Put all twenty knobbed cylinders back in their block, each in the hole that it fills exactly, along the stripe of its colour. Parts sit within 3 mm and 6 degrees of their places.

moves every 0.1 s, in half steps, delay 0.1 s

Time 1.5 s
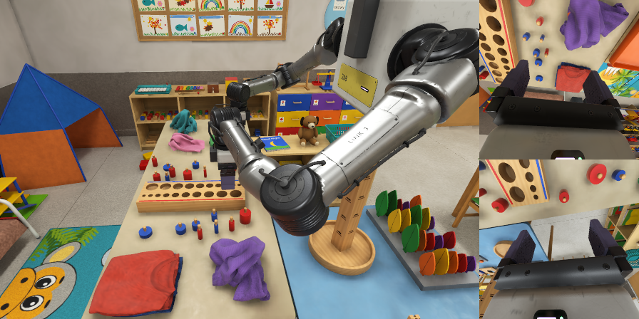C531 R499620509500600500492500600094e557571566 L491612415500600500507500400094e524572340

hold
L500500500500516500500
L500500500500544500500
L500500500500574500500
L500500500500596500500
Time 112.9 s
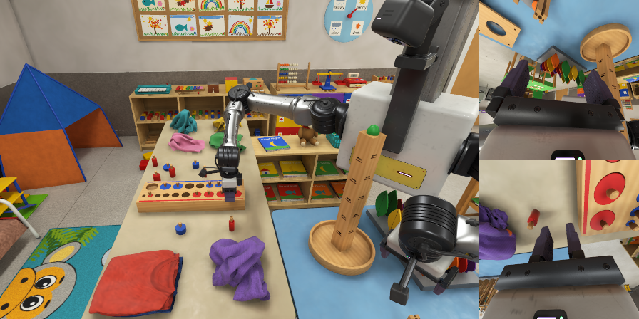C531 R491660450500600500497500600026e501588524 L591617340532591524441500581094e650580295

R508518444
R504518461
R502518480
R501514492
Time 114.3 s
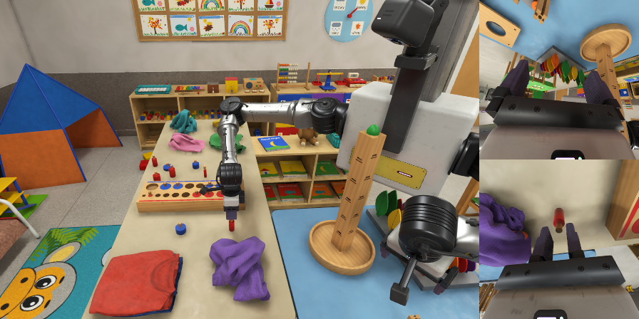C531 R493668434500600500497500600026e494595512 L591617340532591524441500581094e650580295

R500524500
R500520500
R500514500
R500508500
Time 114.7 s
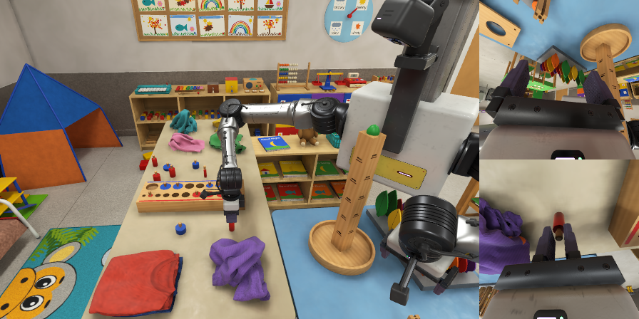C531 R493673434500600500497500600019e494597510 L591617340532591524441500581094e650580295

hold
hold
R498500499500500500481
hold
hold
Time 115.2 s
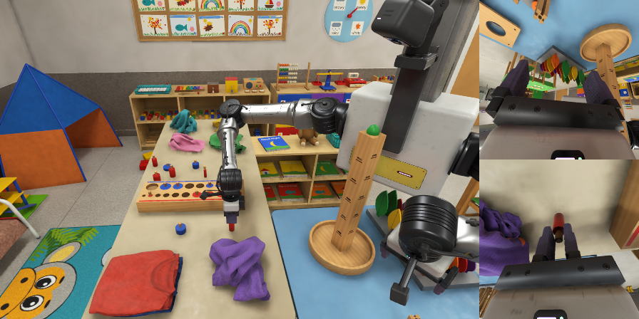C531 R492673434500600500497500600019e494598510 L591617340532591524441500581094e650580295

hold
hold
hold
R500498500
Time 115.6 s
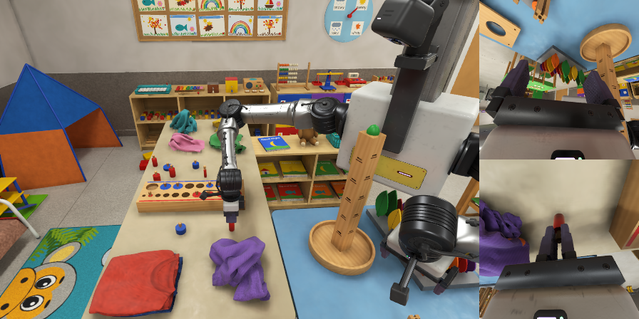C531 R492673434500600500497500600011e494598510 L591617340532591524441500581094e650580295

R500488500
R497474501
R487458506
R475446513
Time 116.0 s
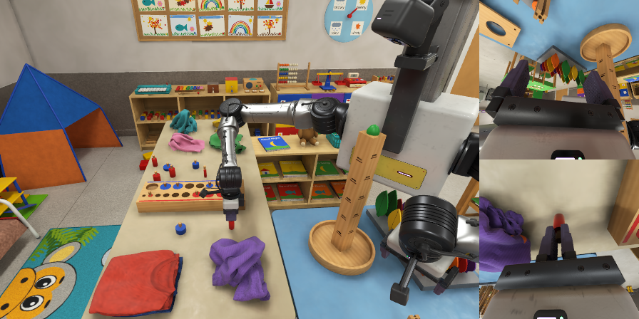C531 R492670434500600500497500600011e494597511 L591617340532591524441500581094e650580295

R453442522
R433448531
R419458537
R411468541
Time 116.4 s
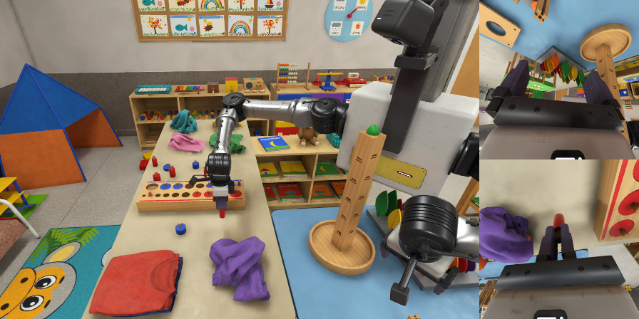C531 R481659439500600500497500600011e496592516 L591617340532591524441500581094e650580295

R407478541
R406488543
R406496543
R406500543e496496494
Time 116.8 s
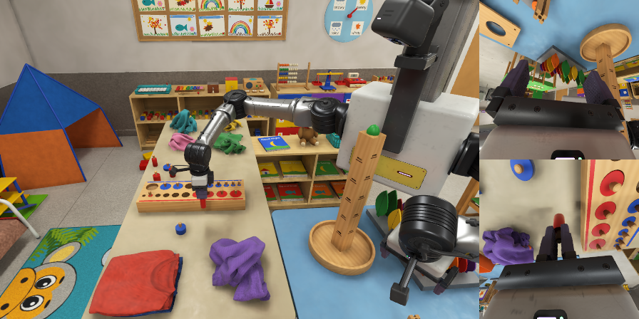C531 R465655446501600500497500600011e497589519 L591617340532591524441500581094e650580295

R406500543e492498487
R404498542e489500482
R405500545
R406502543
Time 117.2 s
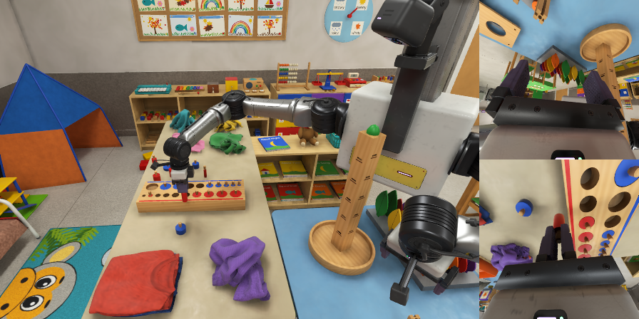C531 R443655456501600500497500600011e496589516 L591617340532591524441500581094e650580295

R409502542
R412502539
R421502535
R431504530
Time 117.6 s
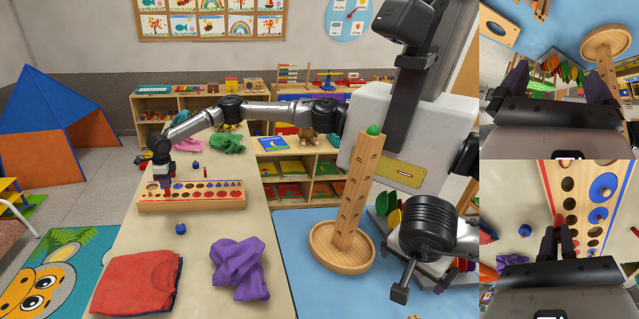C531 R424655465501600499497501600011e492592509 L591617340532591524441500581094e650580295

R446506524
R461508517
R479510508
R491512501
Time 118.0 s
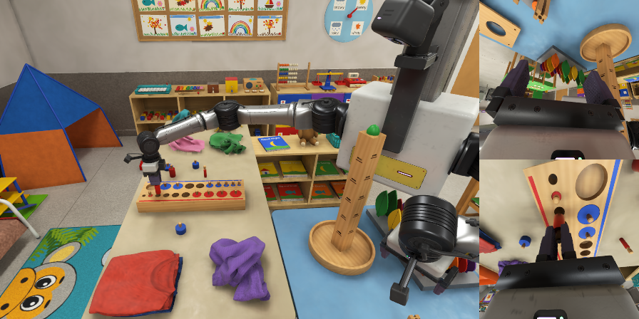C531 R414656470501600500497500600011e489594500 L591617340532591524441500581094e650580295

hold
R500504500
hold
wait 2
R500504500
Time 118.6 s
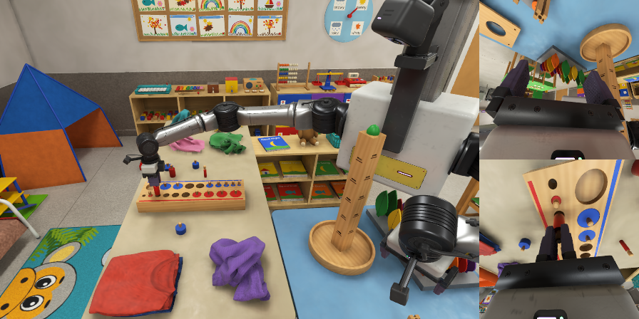C531 R414657470500600500497500600011e488595498 L591617340532591524441500581094e650580295

R500508500
R500512500
R500516500
R500522500
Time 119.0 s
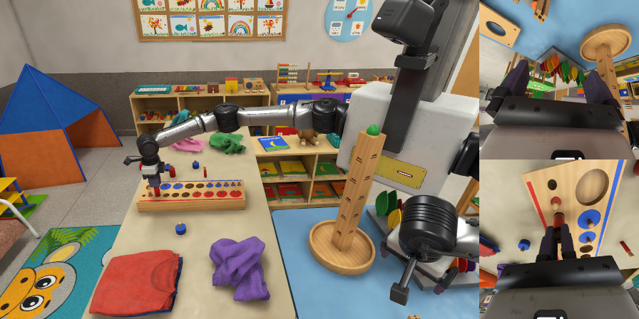C531 R414659470500600500497500600011e488596498 L591617340532591524441500581094e650580295

R500528500
R500530500
R500528500
R500524500
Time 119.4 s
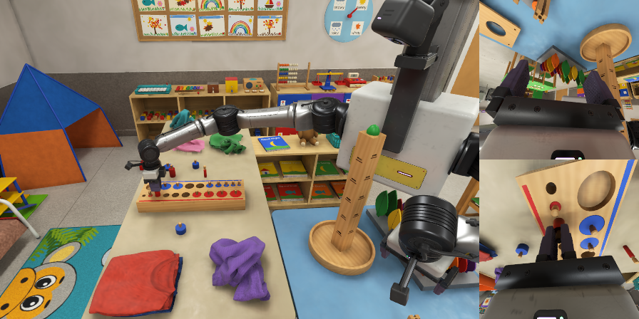C531 R414665470500600500497500600011e488598496 L591617340532591524441500581094e650580295

R500524500
R500522500e499504491
R500520500500500500510
R500512500500500500509
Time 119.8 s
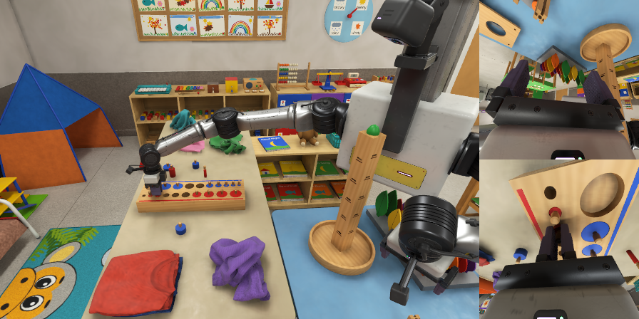C531 R414670470500600500497500600011e488600495 L591617340532591524441500581094e650580295

hold
hold
R498498499502500501506
R498486499
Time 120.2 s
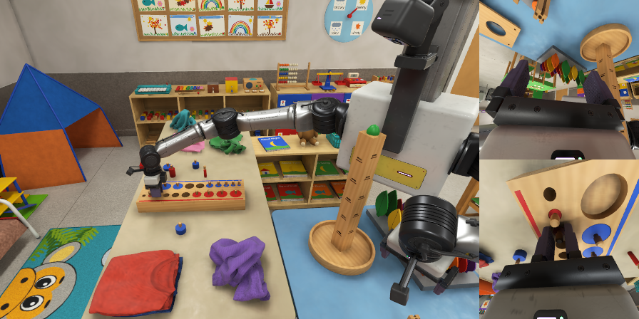C531 R414671470500600500497500600021e488601494 L591617340532591524441500581094e650580295

R499472502499500502500
R500456513499500504500
R501450530499500508500
R500460557501500511500
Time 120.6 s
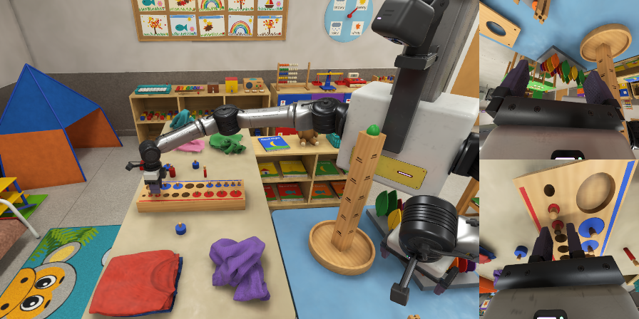C531 R414664471498600500497500600027e488598497 L591617340532591524441500581094e650580295

R501476582501500511500
R502490597499500510500
R503496602498500512500
R501500606498500512500
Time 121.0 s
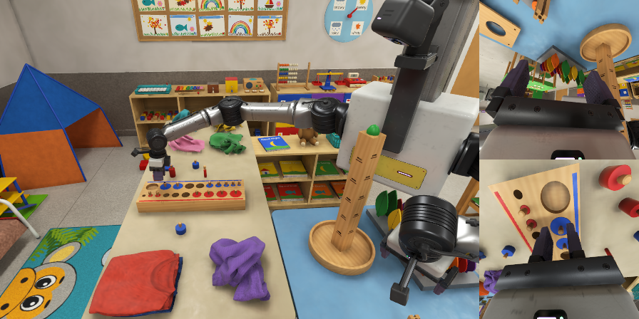C531 R414660488490600500497500600027e493593510 L591617340532591524441500581094e650580295

R501500606501500511500
R503502602501500511500
R502504597501500511500
R501508589498500512500
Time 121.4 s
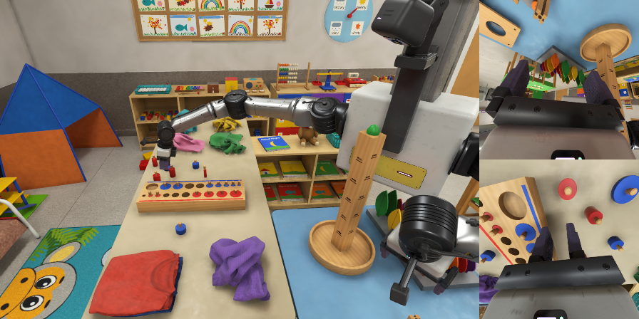C531 R414660509482598500497500600027e499590521 L591617340532591524441500581094e650580295

R501510576498500512500
R500510557501500511500
R500512540501500511500
R499512523
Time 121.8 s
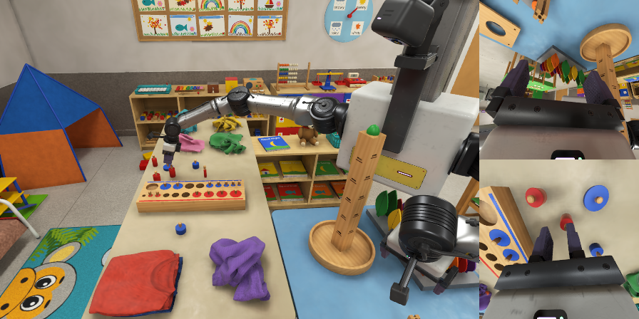C531 R414662523474597499497500600027e502588526 L591617340532591524441500581094e650580295

R501512511
R499508502
R500504500
hold
